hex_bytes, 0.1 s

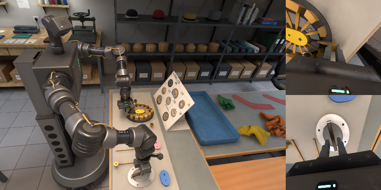R 52 837 419, 1 100 0, 32 0 -95, 24. L -74 847 861, 0 100 0, -92 0 -39, 14. Base. Camera 904, 4 61 79, 100 -7 0

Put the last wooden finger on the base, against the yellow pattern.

800800800800800800C8780479D801800800800ED7800800800
